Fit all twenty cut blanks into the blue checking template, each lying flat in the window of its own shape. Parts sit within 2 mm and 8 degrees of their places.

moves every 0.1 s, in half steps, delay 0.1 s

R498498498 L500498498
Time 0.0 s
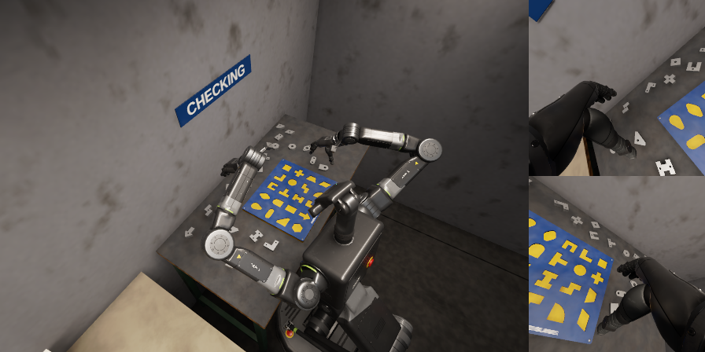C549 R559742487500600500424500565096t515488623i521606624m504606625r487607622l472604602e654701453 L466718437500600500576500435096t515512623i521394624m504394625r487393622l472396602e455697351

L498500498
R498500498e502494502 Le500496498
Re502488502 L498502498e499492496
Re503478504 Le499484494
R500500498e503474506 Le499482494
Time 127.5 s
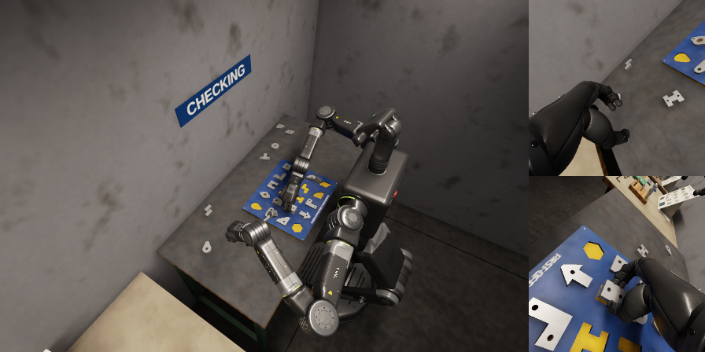C549 R522788447500600500446500416028t513526624i523569625m506569625r490543556l478542551e569719536 L469744380500600500573500432044t515483624i524424625m507424625r490460566l479461559e530719304

R501502504
R501508508498498498500
R501510508t503529490i499484496m500485495
R501510504
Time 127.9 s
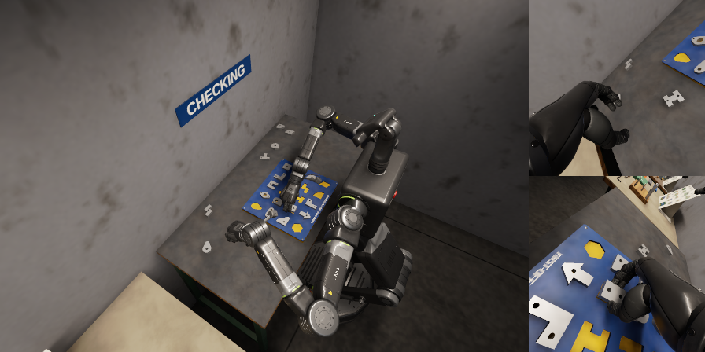C549 R522789448501600499447500415028t513526624i523569625m506569625r490543556l478542551e569720536 L469744380500600500573500432044t515483624i524424625m507424625r490460566l479461559e530719304

hold
hold
Rt503528490i499486496m499486495
Rt503527491
Ri499487496
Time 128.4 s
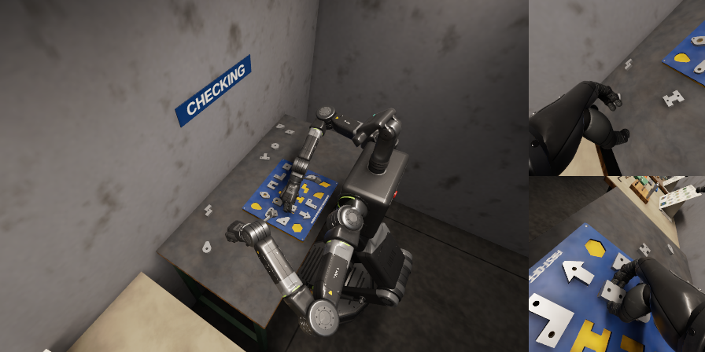C549 R522790448501600499447500415028t513526624i524568625m506569625r490543556l478542551e569720536 L469744380500600500573500432044t515483624i524424625m507424625r490460566l479461559e530719304

R502500500500502500500t504526491
R502496500500504500500
R502496500500506500500
R500500500
R500502500t504528491i498486496m500486495
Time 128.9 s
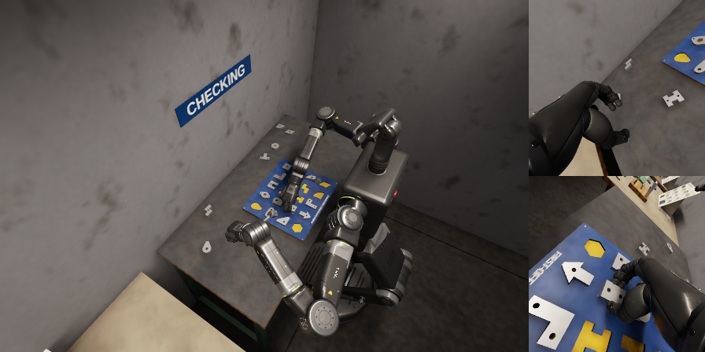C549 R523789448501600500445500417028t514526624i524568625m506569625r490543556l478542551e569721536 L469744380500600500573500432044t515483624i524424625m507424625r490460566l479461559e530719304

R502502500
hold
hold
R502496502502498502500
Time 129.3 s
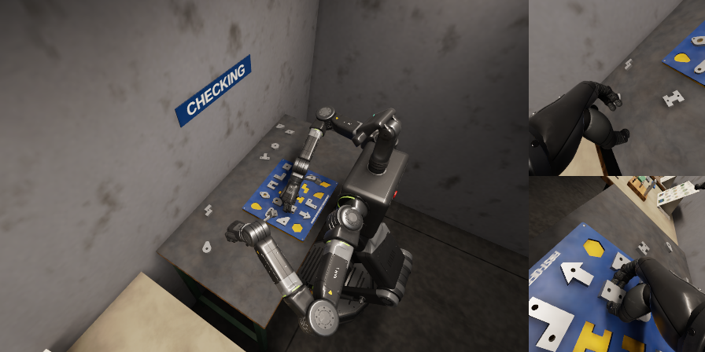C549 R522790448501600499444500417028t514525624i524568625m506569625r490543556l478542551e569721536 L469744380500600500573500432044t515483624i524424625m507424625r490460566l479461559e530719304

R504492503
R504496503
R502502502t504527491m499487495
hold
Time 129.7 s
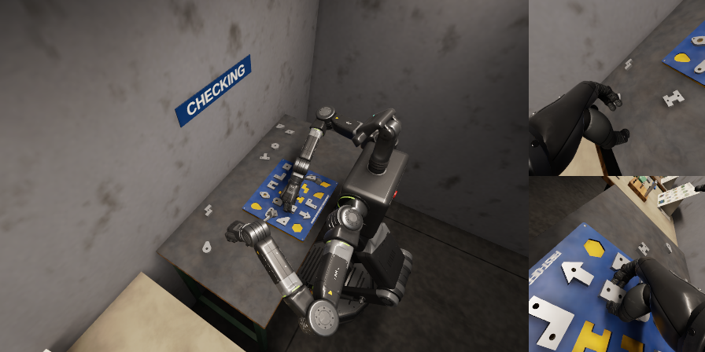C549 R522789448500600500445500417028t514526624i524569625m506569625r490543556l478542551e569720536 L469744380500600500573500432044t515483624i524424625m507424625r490460566l479461559e530719304

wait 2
R502502502t502514496i499493498m500493498
Rt500499500i500499500m500499500
R502500502i500501500m500501500
R502496502t500499500i500502500m500502500
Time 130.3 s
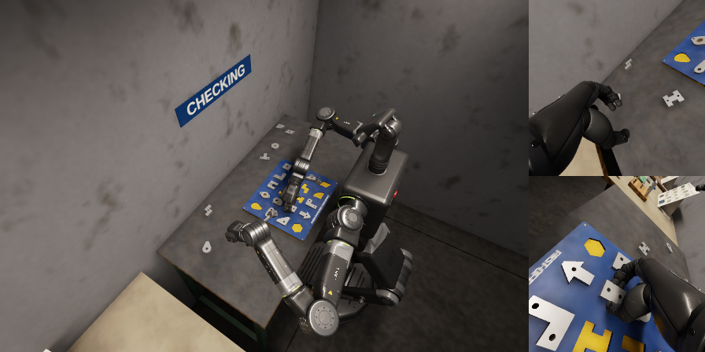C549 R522790448500600500445500417030t514524624i524569625m506570625r490543556l478542551e569721536 L469744380500600500573500432044t515483624i524424625m507424625r490460566l479461559e530719304

R502484502t500499500i500502500m500502500
R499470504t500498500i500503500m500503500
R496460518500504502500t500494500i500505500m500505500r500498503l500499503
R489458535500510502500i500504500m500503500r500497504
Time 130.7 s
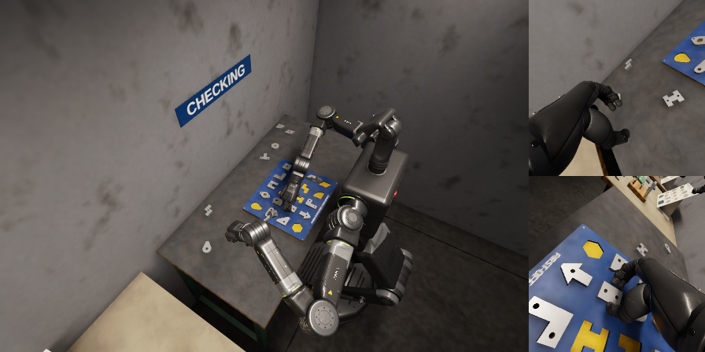C549 R522787448500600500445500417035t514522624i524572625m506573625r490543556l478542551e570719536 L469744380500600500573500432044t515483624i524424625m507424625r490460566l479461559e530719304

R477462566500522502500t501497500i500502500r500498506l501498506
R467470594500532500500l500499503e550476537
R460482616500538500500r500500503e557476540
R459488624500540500500r500500502l500500502e558484536
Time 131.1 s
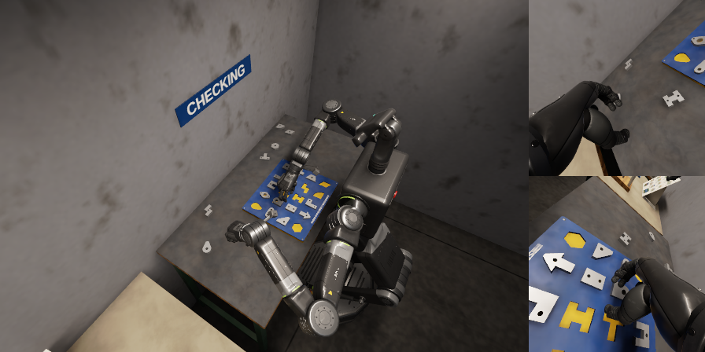C549 R518780462499600500432500426042t515518624i524575625m506575625r490540562l478540556e576715542 L469744380500600500573500432044t515483624i524424625m507424625r490460566l479461559e530719304

R457498623500540500500r500500502e554496532
R457504623500540500500r500500502e547502525
R457508623500542500500r500500502l500500502e542504520
R457508623500542500500e532500514
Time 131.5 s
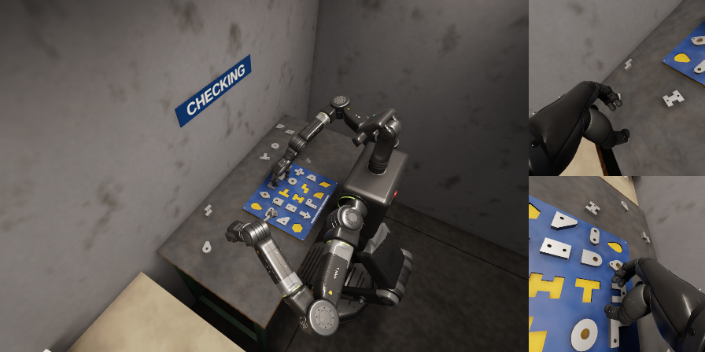C549 R509780488499600500414500450042t515518624i524575625m506575625r490540565l478540558e589713549 L469744380500600500573500432044t515483624i524424625m507424625r490460566l479461559e530719304

R457508623500542500500
R457510623500540500500l501500501
R459510624500540500500
R459510624500540500500
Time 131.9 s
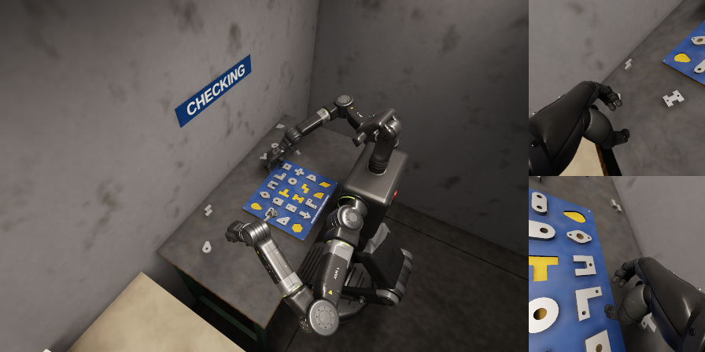C549 R501782512500600500403500475042t515518624i524575625m506575625r490540566l479539560e593714550 L469744380500600500573500432044t515483624i524424625m507424625r490460566l479461559e530719304

R457512625500542500500
R457512621500540500500e487506494
R461514612502538500500e481504491
R467516598502532500500e481506491
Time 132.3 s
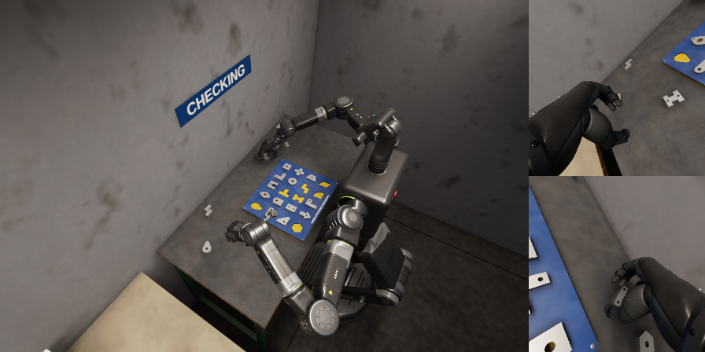C549 R493785535500600499400500501042t515518624i524575625m506575625r490540566l479540560e592716549 L469743380500600500573500432044t515483624i524424625m507424625r490460566l479461559e530718304

R478524570502524500500
R486528546500514500500
R493518521500508502500
R497506508
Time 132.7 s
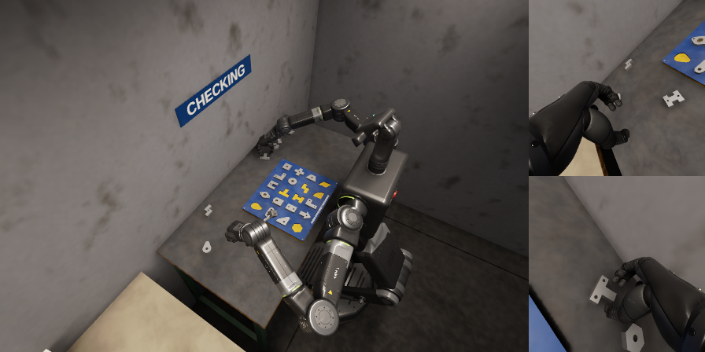C549 R490789545501600499401501513042t515518624i524575625m506575625r490540566l479540560e589718548 L469744380500600500573500432044t515483624i524424625m507424625r490460566l479461559e530719304

hold
R504500501502500500500
hold
hold
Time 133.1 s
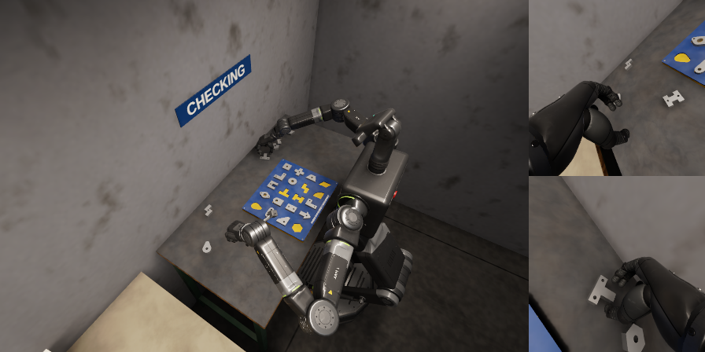C549 R490790545500600500401500514042t515518624i524575625m506575625r490540566l479540560e589719548 L469744380500600500573500432044t515483624i524424625m507424625r490460566l479461559e530719304

hold
R502512502t500505500i500495500m500495500
R502524502
R502524500i500495500m500495500
Rt500504500i500495500m500495500
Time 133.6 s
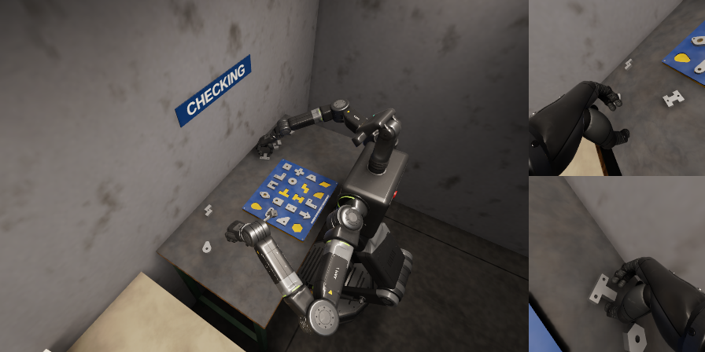C549 R490793545500600500401500514034t515522624i524571625m506571625r490540566l479540560e589721548 L469744380500600500573500432044t515483624i524424625m507424625r490460566l479461559e530719304

Ri500495500m500495500
Rt500503500i500495500m500495500
Rt500504500i500495500m500495500
R502494498i500495500m500495500
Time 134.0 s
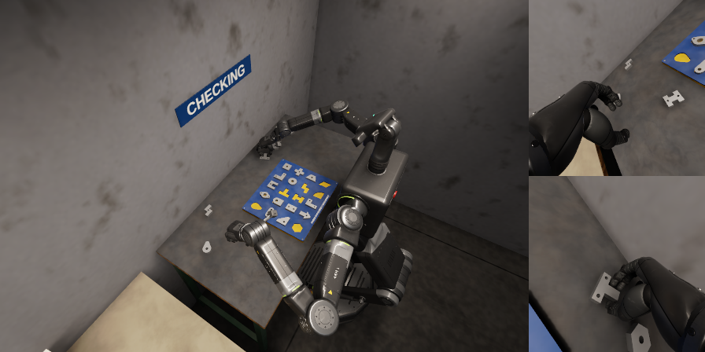C549 R490793545500600500401500514025t515526624i524565625m506565625r490540566l479540560e589721548 L469744380500600500573500432044t515483624i524424625m507424625r490460566l479461559e530719304

R508480485500502500500t500504500i500495500m500495500
R519464466500506500500t500504500i500495500m500495500
R534462430500514500500t500504500i500499500m500494500
R546470397500520500500t500504500
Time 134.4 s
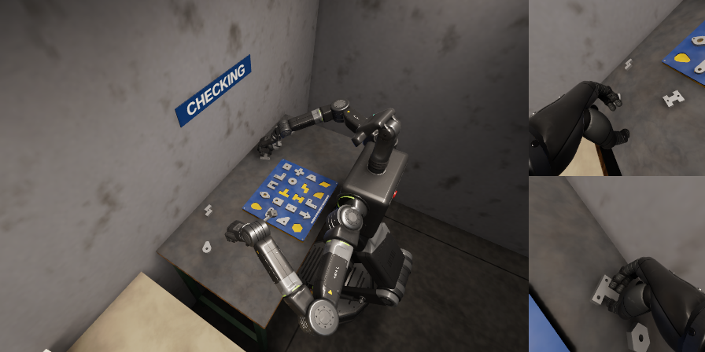C549 R491790542500600500401500515016t515530624i524560626m506560626r490540566l479540560e590719549 L469744380500600500573500432044t515483624i524424625m507424625r490460566l479461559e530719304

R555476376500522500500t500504500e506488503
R558478369500524500500t500504500e492492497
R558480367498524500500t500504500e479500491
R558484367498526500500t500504499i499496499m500498499e460504482
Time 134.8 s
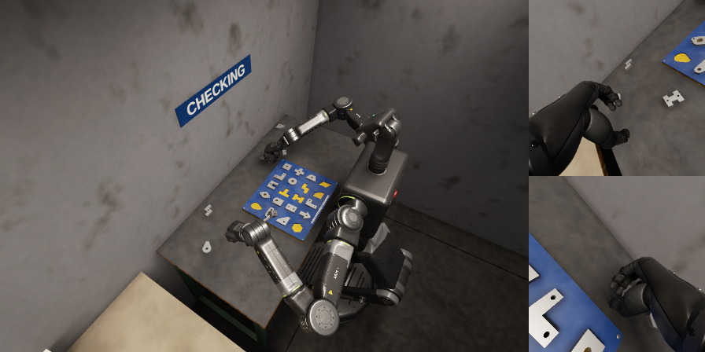C549 R500785521500600501404500528009t515534624i524561626m506556626r490540566l479540560e592716550 L469743380500600500573500432044t515483624i524424625m507424625r490460566l479461559e530719304

R558486367498526498500t499501500i500497500m501500500
R558488369500524498500t500502499i500498499m500499499
R553496378500522498500t500508498i499497499m500497498r500500498l500500498
R548506396498520498500t500499500i499500500m500501500r500500501l500499500e426524448
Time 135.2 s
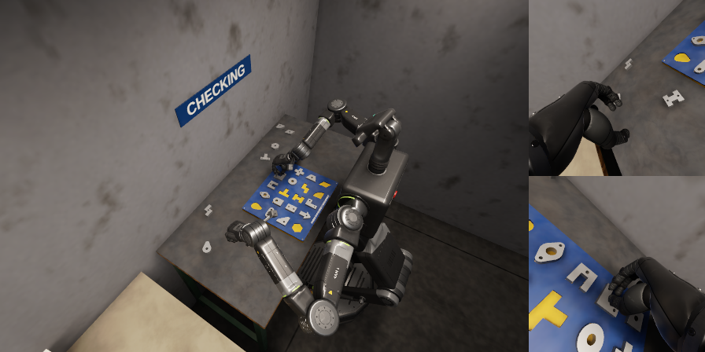C549 R511782495499600500410499544004t515537624i524558625m506555625r490540566l479540560e582718545 L469744380500600500573500432044t515483624i524424625m507424625r490460566l479461559e530719304

R534518424498516498500t500503499i500498500m500499499r500500499l500500499
R523526451t501506498i500496499m500497499r500500497l500500498
R511526477500504498500t501510497i500494498m500495498r500500497l501500497
R507520493i499496499r500500497l501500497
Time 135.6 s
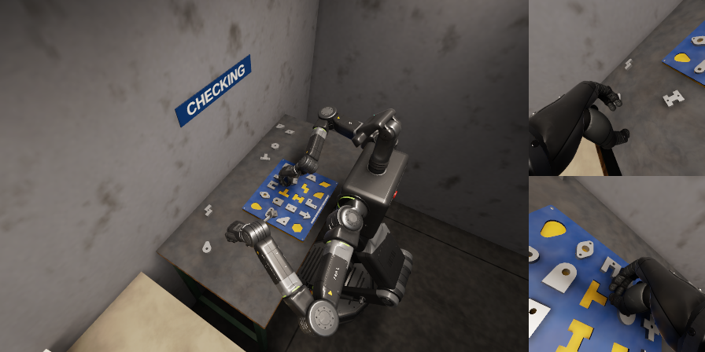C549 R517785479500600500415500553000t516542623i523556625m506553624r490540564l479539558e571723537 L469744380500600500573500432044t515483624i524424625m507424625r490460566l479461559e530719304

R502510500t499494502i500502501m500504501r500500503l500500503
Rm500504502l500500503
hold
Rl500500501
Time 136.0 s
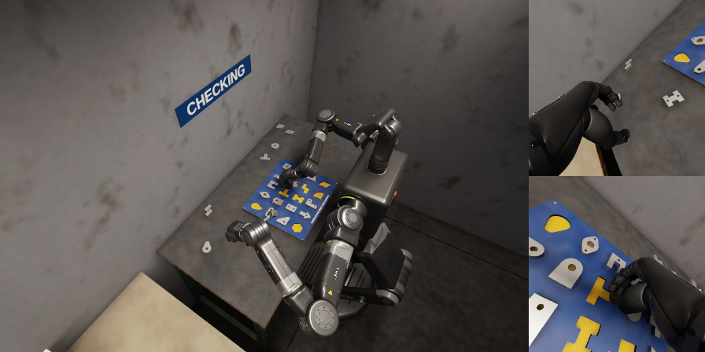C549 R518787478500600500416500554001t515540624i523556625m506555625r490540565l479539559e570725536 L469744380500600500573500432044t515483624i524424625m507424625r490460566l479461559e530719304

hold
R497490510t500493501i500506501m500506500
R490474527500496502500t500488501i500512501m500512500
R478464556500490502500t500483500i500516500m500517500
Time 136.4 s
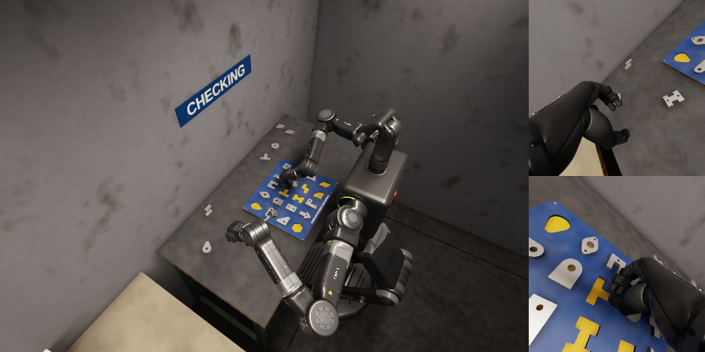C549 R518787478501600500416500554008t515535624i523559625m506559625r490540566l479539560e570725536 L469744380500600500573500432044t515483624i524424625m507424625r490460566l479461559e530719304

R464466590500484500500t500486500i500513500m500513500e560456548
R452474617500480500500e574458552
R446480628500476500500e574464546
R446488634500476500500t500499500e568476537
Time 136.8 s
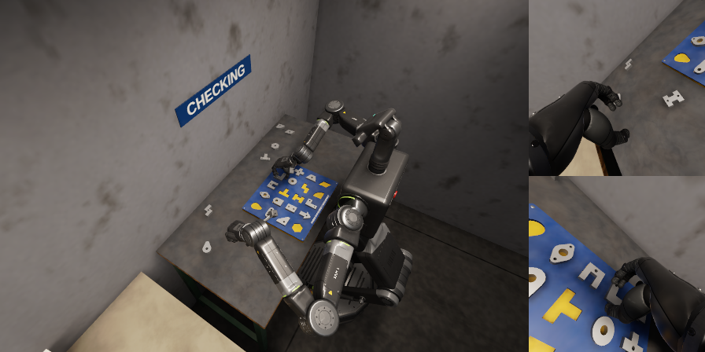C549 R511781495500600500410500544039t515520625i523574626m507574625r490540566l479539560e581717544 L469744380500600500573500432044t515483624i524424625m507424625r490460566l479461559e530719304

R444494632500476500500e555482528
R444502634500476502500
R446510634500474502500
R448514630500476502500
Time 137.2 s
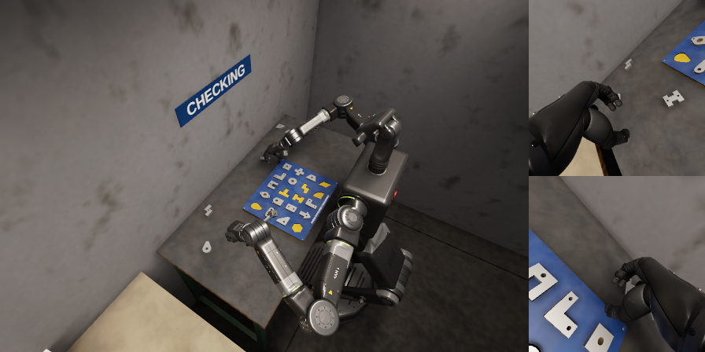C549 R499781524501600500404500527040t515519625i523574626m507574625r490540566l479539560e593714550 L469744380500600500573500432044t515483624i524424625m507424625r490460566l479461559e530719304

R452516617500480500500
R461520592500484500500
R476528561500488502500
R487526535
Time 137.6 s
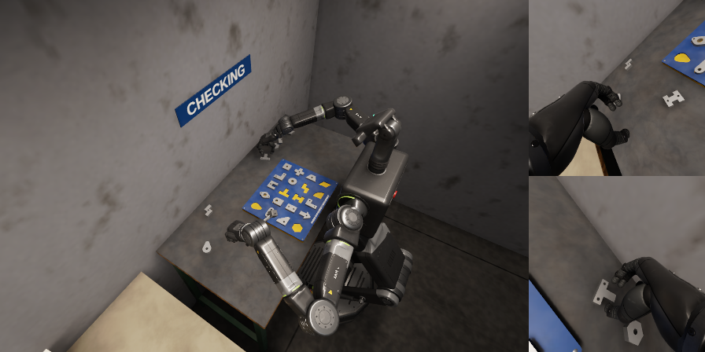C549 R492784541501600500401501516040t515519625i523574626m507574625r490540566l479539560e591715549 L469744380500600500573500432044t515483624i524424625m507424625r490460566l479461559e530719304

R496514516
R499502504
hold
hold
hold
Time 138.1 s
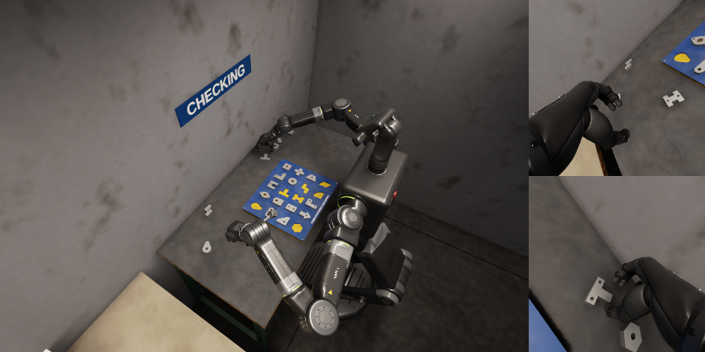C549 R491787544500600500401500515040t515519625i523574626m507574625r490540566l479539560e590718549 L469744380500600500573500432044t515483624i524424625m507424625r490460566l479461559e530719304

R502504502e496494499
R502510502500498500500
R502514500
R502514498
R502510500
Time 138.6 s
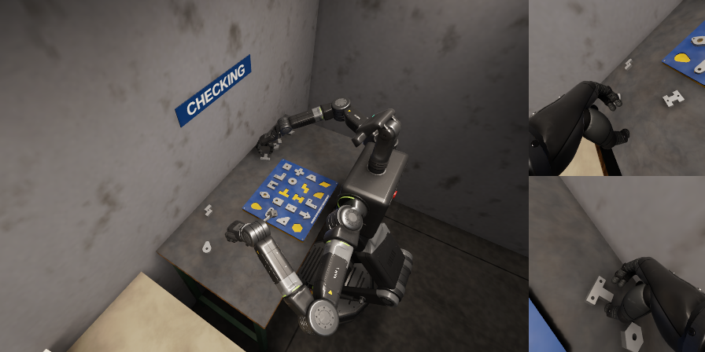C549 R491789544500600500401500514040t515519625i523574626m507574625r490540566l479539560e590718549 L469744380500600500573500432044t515483624i524424625m507424625r490460566l479461559e530719304

hold
hold
hold
R502512502t500506500i500494500m500495500
R502524502
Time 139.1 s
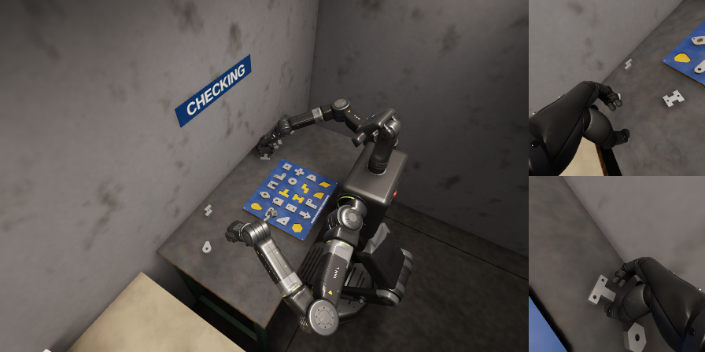C549 R491790544500600500401500514040t515519625i523574626m507574625r490540566l479539560e590719549 L469744380500600500573500432044t515483624i524424625m507424625r490460566l479461559e530719304

R502524500i500494500m500495500
Rt500505500i500494500m500495500
Rt500504500i500494500m500495500
R502498502t500505500i500494500m500495500
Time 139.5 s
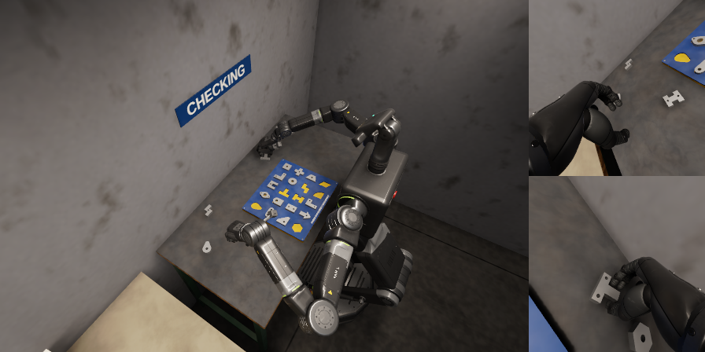C549 R491793544500600500401500514027t515525625i523567626m506568625r490540566l479539560e589721548 L469744380500600500573500432044t515483624i524424625m507424625r490460566l479461559e530719304

R502496502t500505500i500494500m500495500
R504492501t500505500i500494500m500495500
R510480485500504500500t500505500i500498500m500495500
R517466464500508500500t500501500i500499499m500494500
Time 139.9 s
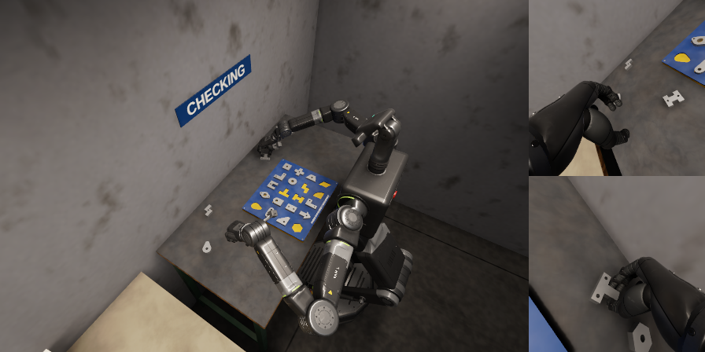C549 R491793544500600500401500514016t515530625i524561627m507561626r490540566l479539560e590720549 L469744380500600500573500432044t515483624i524424625m507424625r490460566l479461559e530719304

R532462430500514500500t501513496i499491497m499495497r500500499l500500499
R546468399500518500500t503524491i498485495m499491495r500500497l500500497
R555474378500522500500t503529488i498485495m499489494l501500497
R556478370500524500500t501524490m500487494r500500497e489496494
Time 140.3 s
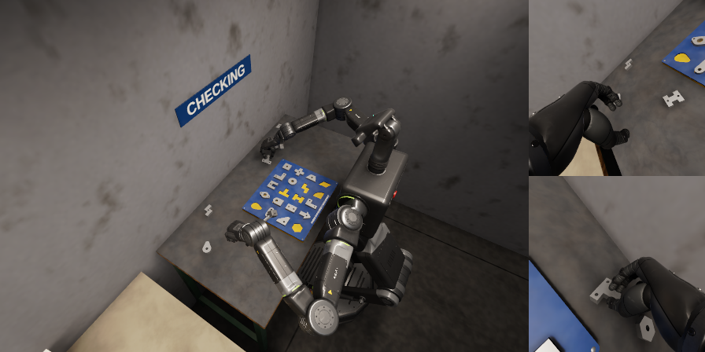C549 R497787530500600500403500523005t517536624i523551623m506561626r490540564l479539558e593717550 L469744380500600500573500432044t515483624i524424625m507424625r490460566l479461559e530719304

R556480368498524500500i499495498m500483492r500500497l501501498e473498488
R559484365498524498500t500518492m500485493l501500498e456502480
R560490367498524498500t502513494i498493497m499495498r500500497l500500498e443510472
R558488369498524498500t501511496i498494498m499498500r500500497l500500498
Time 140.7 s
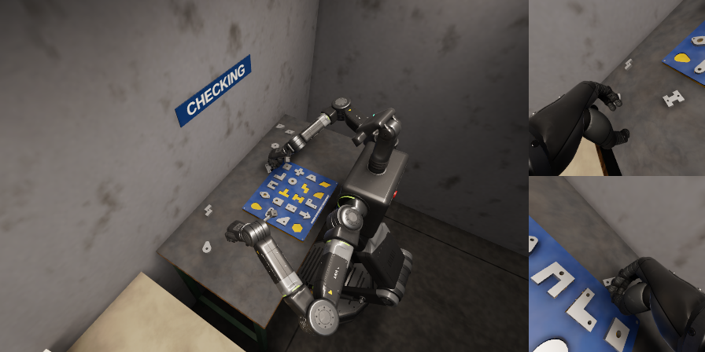C549 R507783504499600500408499538000t516545621i523552624m506551621r491540561l479540555e586718547 L469744380500600500573500432044t515483624i524424625m507424625r490460566l479461559e530719304

R546496397498520498500t499493503i500503501m500506503r499500505l499500505
R526498445t500499501i500499500m501502502r499500505l500500504
R508502485500504498500t500493503i501503501m501504503r500500504
Rt500496502r500500502l500500502
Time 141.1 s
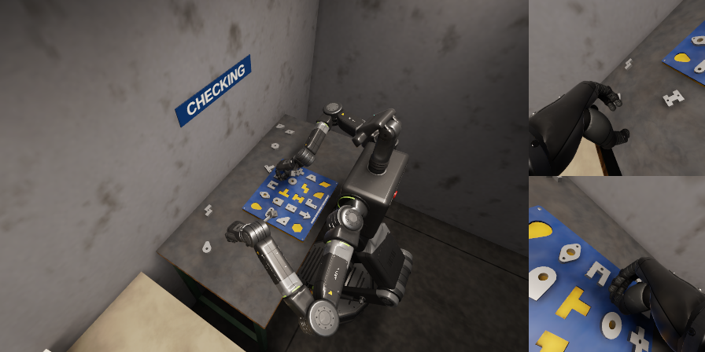C549 R514782488499600500412500548000t515542622i523553625m506554624r490540564l478539558e578720542 L469744380500600500573500432044t515483624i524424625m507424625r490460566l479461559e530719304

Rr500500502
hold
Rt500499500i500502500m500501500
R500490512t500493500i500507500m500507500
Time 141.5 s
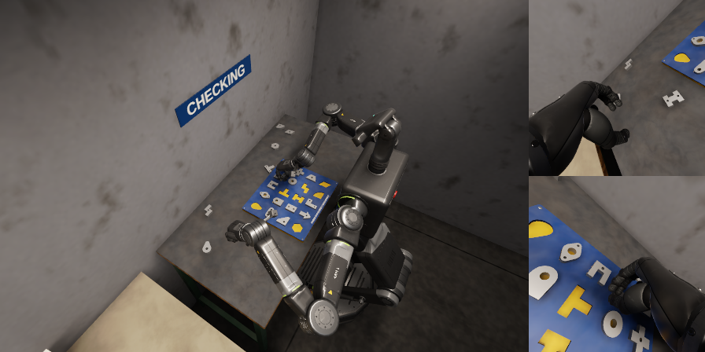C549 R514782488500600500412500548003t515538624i524556625m506556625r490540566l478539560e578720542 L469744380500600500573500432044t515483624i524424625m507424625r490460566l479461559e530719304

R498482530500496500500t500488500i500512500m500512500
R494480562500492500500t500483500i500516500m500517500
R490490591500488500500t500482500i500518500m500518500
R484496617500486500500t500481500i500518500m500518500
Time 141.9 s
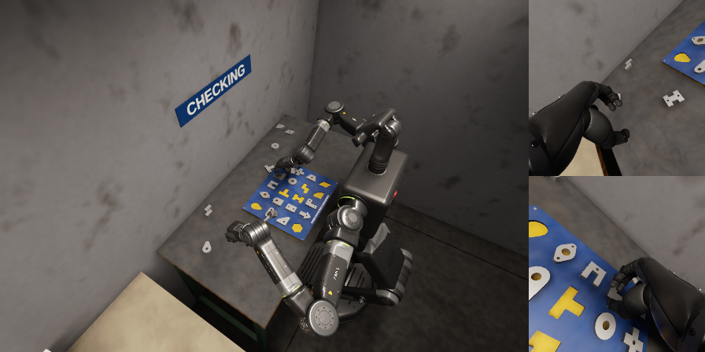C549 R513780492500600500411500546025t515527624i524567625m506567625r490540566l478539560e582718545 L469744380500600500573500432044t515483624i524424625m507424625r490460566l479461559e530719304

R483498625500484500500t500481500i500518500m500518500e578480535
R483498629500484502500t500486500i500514500m500513500e573480528
R485498629500484502500i500508500m500508500
R485500629500484500500
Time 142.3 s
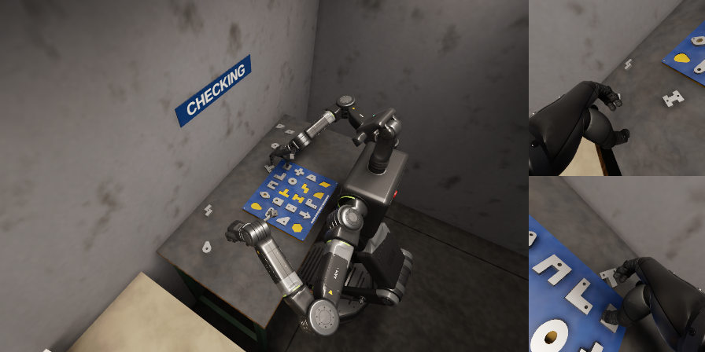C549 R510779518500600500407500536071t515504625i524590625m507590625r490540566l478539560e600714552 L469744380500600500573500432044t515483624i524424625m507424625r490460566l479461559e530719304

R485504629500484500500
R482508631500484500500
R485512629500484502500
R486514619500486502500
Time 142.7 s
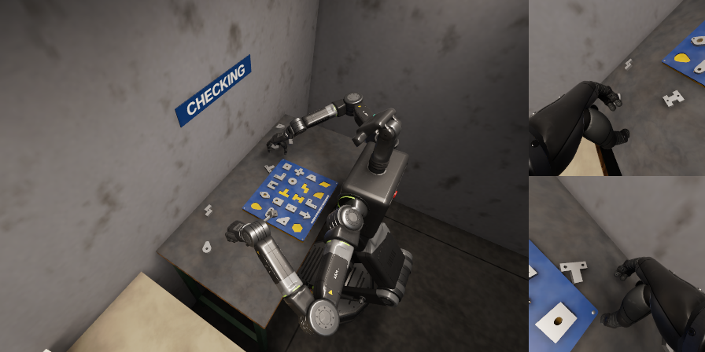C549 R507781543500600500403501526075t515502624i524592625m507592625r490540566l478539560e606714554 L469744380500600500573500432044t515483624i524424625m507424625r490460566l479461559e530719304

R488516607500486500500e494506497
R489520581502490500500
R493526555502492500500
R498524528
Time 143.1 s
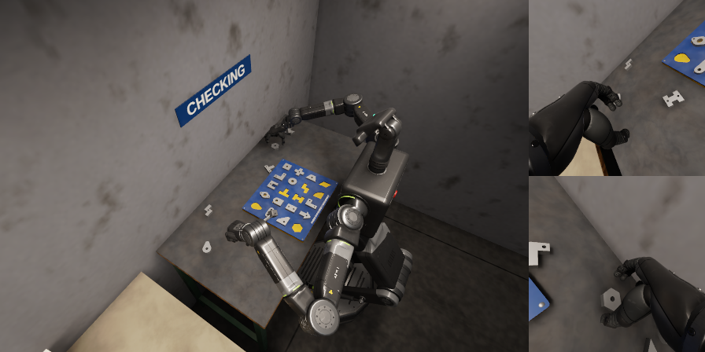C549 R505783561500600499402500519075t515502624i524592625m507592625r490540566l478539560e605715553 L469743380500600500573500432044t515483624i524424625m507424625r490460566l479461559e531718304

R500512512
hold
hold
hold
R500502500
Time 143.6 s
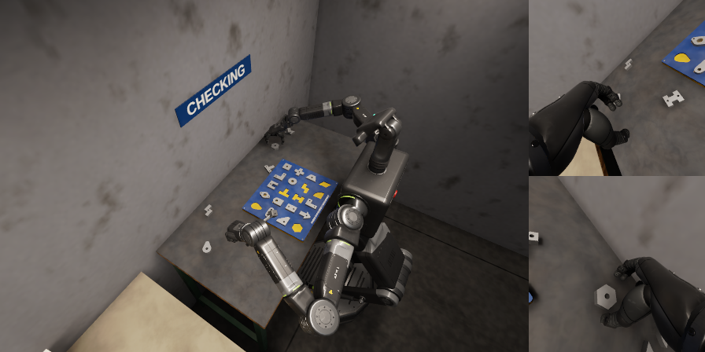C549 R505787564500600500401500517075t515502624i524592625m507592625r490540566l478539560e604717553 L469744380500600500573500432044t515483624i524424625m507424625r490460566l479461559e531718304

R500506500
R500510500
R502510500
R502510502
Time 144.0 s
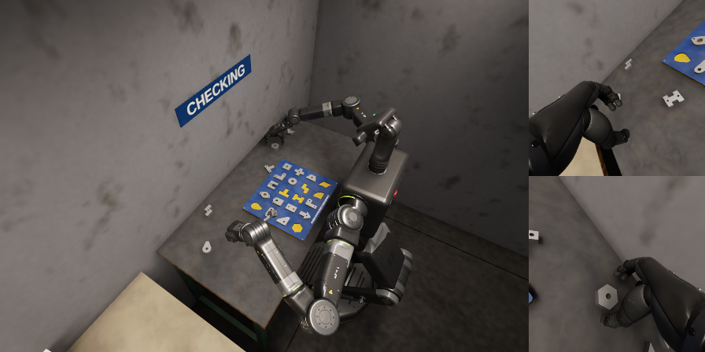C549 R505788564500600500401500517075t515502624i524592625m507592625r490540566l478539560e603718553 L469744380500600500573500432044t515483624i524424625m507424625r490460566l479461559e531718304

R502510502
R500512500
R500512500
R500512500
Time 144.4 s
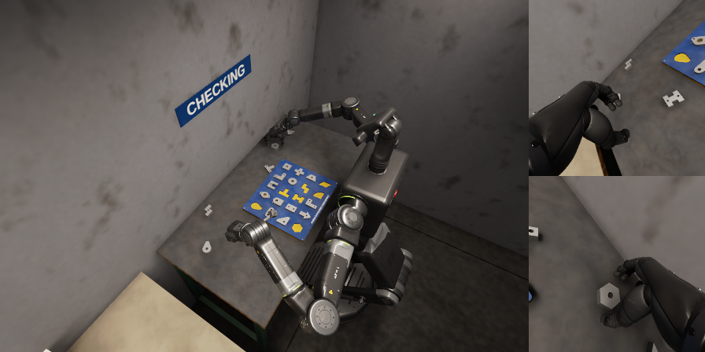C549 R505791564500600500401500517075t515502624i524592625m507592625r490540566l478539560e603719553 L469744380500600500573500432044t515483624i524424625m507424625r490460566l479461559e531718304

R502512500
R502512500
R502512500
R500512500
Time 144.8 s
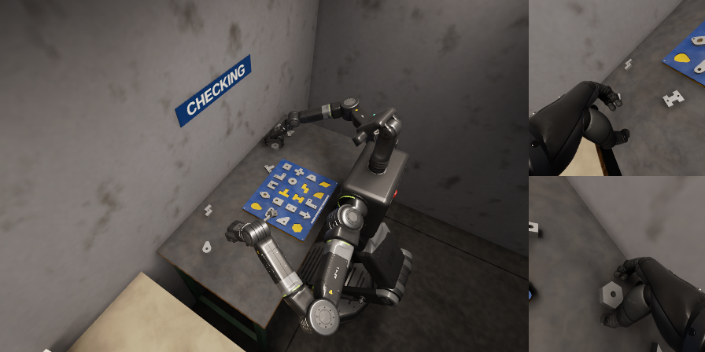C549 R505793564500600500401500517075t515502624i524592625m507592625r490540566l478539560e602721552 L469744380500600500573500432044t515483624i524424625m507424625r490460566l479461559e531718304

R500512500
R500512500
R502498500
hold
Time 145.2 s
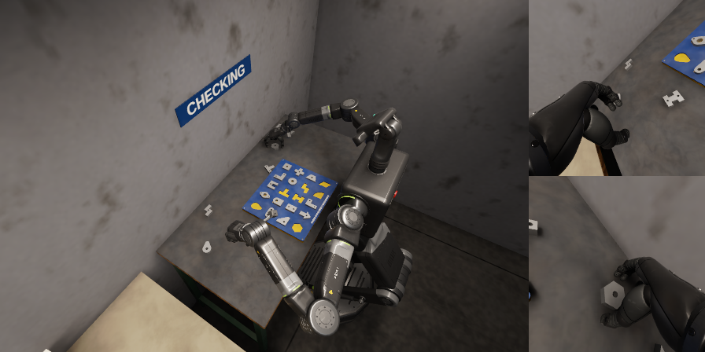C549 R505794564500600500401500517075t515502624i524592625m506591625r490540566l478539560e602721552 L469744380500600500573500432044t515483624i524424625m507424625r490460566l479461559e531718304

hold
hold
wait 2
R502500502
R502502502
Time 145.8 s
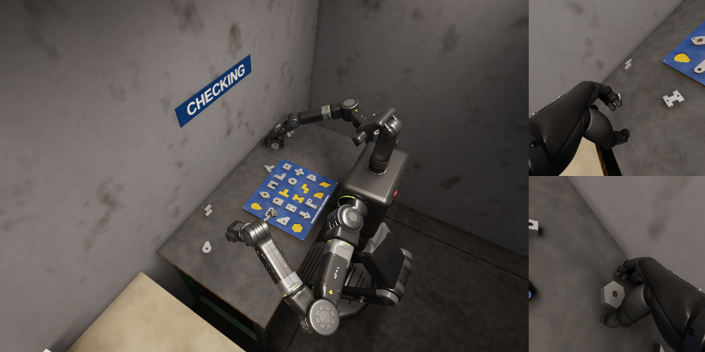C549 R505794564500600500401500517075t515502624i524592625m506592625r490540566l478539560e602721552 L469744380500600500573500432044t515483624i524424625m507424625r490460566l479461559e531718304

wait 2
R502496500t500505500i500495500m500494500
R504492499t500511500i500489500m500489500
Rt500512500i500488500m500488500
Rt500511500i500488500m500488500
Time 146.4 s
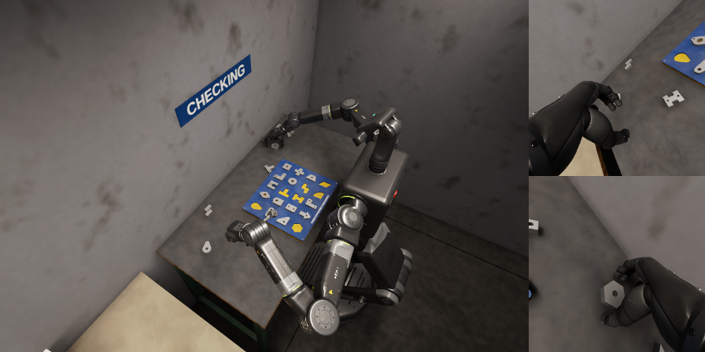C549 R505794564500600500401500517061t515509625i524584625m507584625r490540566l478539560e603721552 L469744380500600500573500432044t515483624i524424625m507424625r490460566l479461559e531718304

Rt500510500i500488500m500488500
Rt500509500i500495500m500495500
Rt500498500i500499500m500500499
Rt501510498i499496499m500496498r500500498l501500499
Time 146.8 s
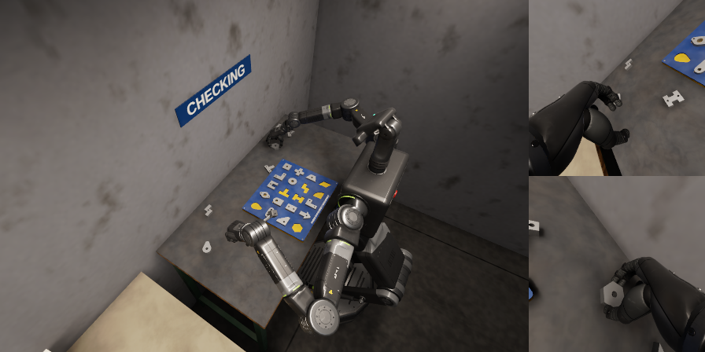C549 R505793564500600500401500517044t515516625i524575626m507575625r490540566l478539560e603721552 L469744380500600500573500432044t515483624i524424625m507424625r490460566l479461559e531718304

Rt502523494i499488497m499489496r500500497l501500497
R502494498t503532490i498484496m499484495
R504478484500494500500t502530491r500500497
R507464465500486500500t502532490i498481496m499482495r500500497l501500497
R513460431500476502500
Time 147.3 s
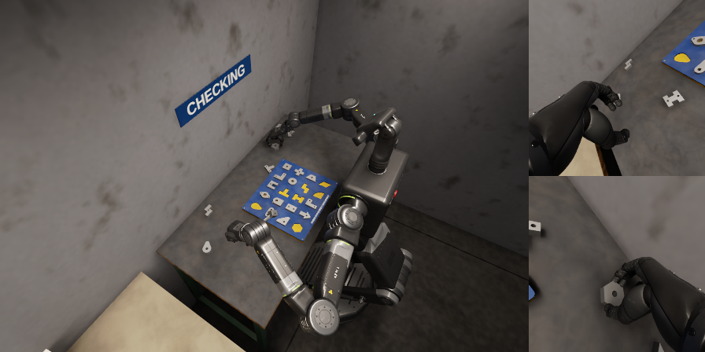C549 R506792562500600500401500515039t515520624i523574625m506574624r490540563l479539557e604720553 L469744380500600500573500432044t515483624i524424625m507424625r490460566l479461559e531718304

R520464400500466502500r500500497
R525472376500458500500t502530491i499483496m500484495r500501497l500500498e518486504
R524476370500456500500t502528493i499485497m500486496l500500498e506484503
R524480366500454500500t502525494i499487497m500487496r500501498l500501498
